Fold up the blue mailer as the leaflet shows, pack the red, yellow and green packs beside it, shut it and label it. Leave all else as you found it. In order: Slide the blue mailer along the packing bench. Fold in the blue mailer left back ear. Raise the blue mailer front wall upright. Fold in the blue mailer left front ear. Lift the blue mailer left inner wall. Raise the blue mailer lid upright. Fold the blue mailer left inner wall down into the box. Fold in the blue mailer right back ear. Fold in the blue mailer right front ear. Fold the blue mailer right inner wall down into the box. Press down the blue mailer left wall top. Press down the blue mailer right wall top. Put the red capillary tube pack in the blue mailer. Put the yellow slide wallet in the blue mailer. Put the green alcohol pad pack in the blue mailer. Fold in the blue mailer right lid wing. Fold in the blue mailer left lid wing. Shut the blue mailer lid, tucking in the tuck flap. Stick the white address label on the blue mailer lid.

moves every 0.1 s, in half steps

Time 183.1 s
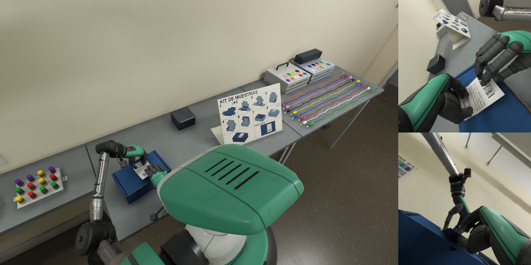C547 R453711379444542572474409533015t515531624i521561626m504561625r487562622l473564610e555706388 L440716393502600497425500434021t515474624i521440624m504436625r488435621l472433609e427684301

R508500490t499503500 Lt502481495m500505499
R516500482t500501500e502500499 Lt501490497m500503500
R518498476 Lt500501501i500498501m500500501
R516498477t501499500 Lt499514504i500489503m500494503
R509500487 Li500487504m500494504
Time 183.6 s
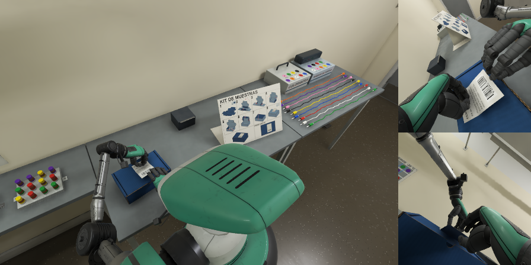C547 R458710374444542571474409533014t514533624i521561626m504561625r487562622l473564610e556707387 L441717394504600498425502434001t516458621i521445623m504440623r488435621l472433609e427684300

Lt498516504i501485504m500493504r500500501
Lt498515504i501486504
Lt498515504i501486503m500494504
Lt498515504i501486503m500493504
Lt498516503
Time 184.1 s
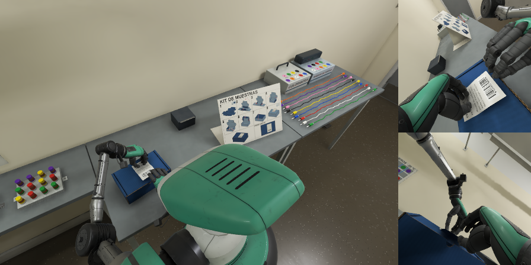C547 R458710373444542571474409533014t515532624i521561626m504561625r487562622l473564610e556707387 L440717393503600498425502434014t516466623i521436625m504438625r488435622l472433609e427684300

R497502503 Lt498516503m500492503
R496504506
Lt498516502
Lm500492503
Li500493501m500491502
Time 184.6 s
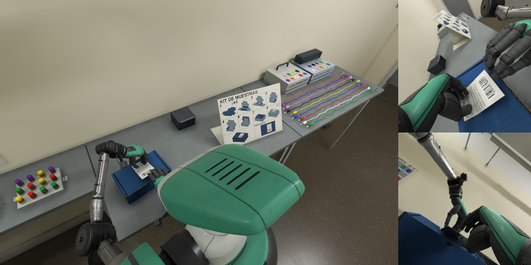C547 R458710374444542571474409533014t515532624i521561626m504561625r487562622l473564610e556707387 L440716393503600498425501434021t515471624i521433626m504437626r488435622l472433609e427684300

Lt498513502i500494501
hold
Li500496501m500491502
Lt500510501
L500532500t501508501i501498501
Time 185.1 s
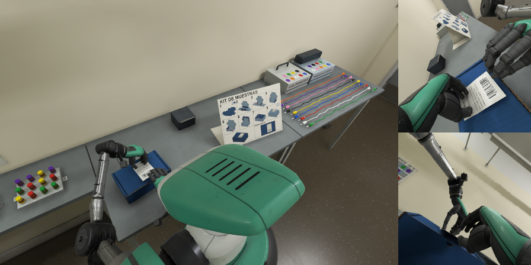C547 R458710374444542571474409533014t515532624i521561626m504561625r487562622l473564610e556707387 L440716393502600497425500434027t513476625i521432626m504436626r488435622l472433609e427684300

Lt501506501i501499501
Lt502504501
Lt502503500i501500500
R500500504t500497500i500503499m500503500r500503500l500503500 L500530500t502501500m501491501
R524488509500506500500t500492500i500508499m500508500r500508500l500508500 L501512502t503500501i501501500
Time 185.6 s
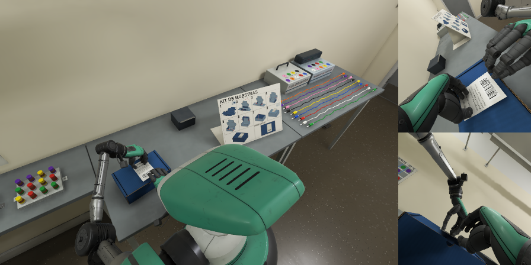C547 R458710374444542571474409533015t515531624i521562625m504562625r487563622l473564610e556707387 L440716393502600498425500434028t513477625i521432626m504436626r488435622l472433609e427684300

R550476517500514500500i500507500 L506492499t503498501i500502500
R561470531500518500500e543498502 L527488477t503498501
R559468546500520500500e551496501 L544492451t501497499i500503499m500497500
R554472550500520500500e555496494 L533510456t500496499m500502500
R548478557500520500500e550492499 L511522482m500506499
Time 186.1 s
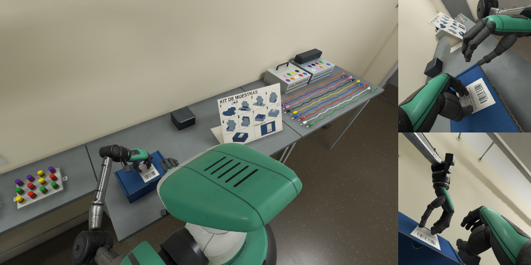C547 R473703383456542579479409537030t514524624i521569625m504569625r487570622l473571610e568706387 L446715386503600497425500434026t516473625i521435625m504428627r488435622l472433609e425688294

R540486567500520500500 L498526496t499498499m500507499
R534492573500520500500 L497526497m500507499
R532492573500518500500 L494526496
R530492570500518500500 Lt499498500m500506500
R517496547500512500500
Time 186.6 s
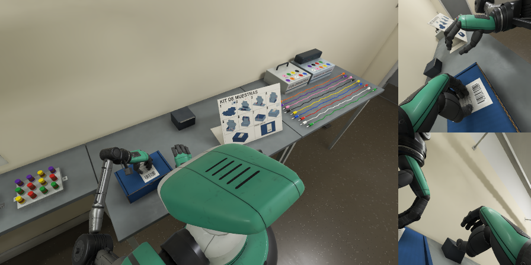C547 R484699402470542585486409540030t514524624i521569625m504569625r487570622l473571610e578700391 L446717386503600498425501434021t516471624i522435625m504436625r488435622l472433609e425689293

R505500520
Lm499502501
Lt499499501i499501500m499501501
L498508501
L502490499m500499501
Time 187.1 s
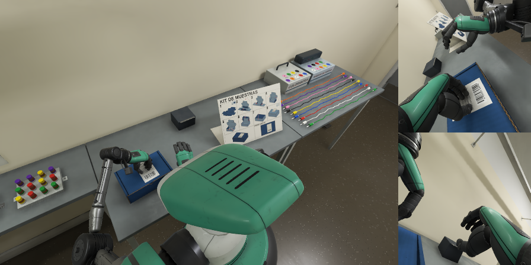C547 R485699404471542586487409540030t514524624i521569625m504569625r487570622l473571610e578699391 L446716386503600497425500434018t515470625i521436625m503438625r488435622l472433609e425688294

L520488477t499500500
L541492450m500498500
L534508455t500501500
L514520483
L499526498
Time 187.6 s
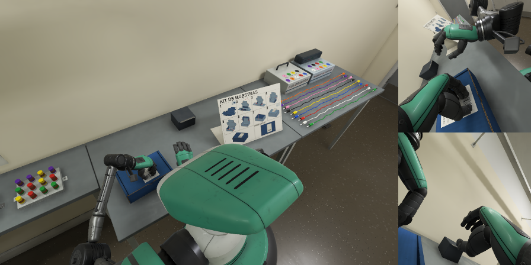C547 R485699404471542586487409540030t514524624i521569625m504569625r487570622l473571610e578699391 L453717378503600497425501434019t515471625i521436625m504437625r488435622l472433609e424692287

L494524501
hold
L496524500t500501500m501499501
hold
hold
Lt499501500
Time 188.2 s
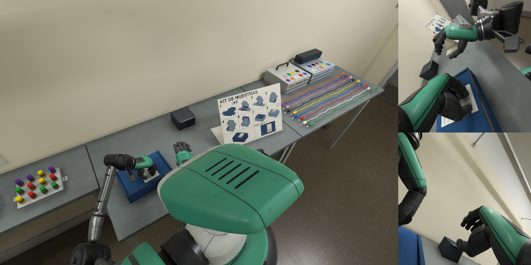C547 R485699404471542586487409540030t514524624i521569625m504569625r487570622l473571610e578699391 L452717378503600498425501434019t516470624i521436625m505436625r488435622l472433609e424692287

L497522499i500499500m500498501
L498506501
L498488505t498501500m499498502
L481484526
L463488548t500500501
L469506538t501499500m500501499
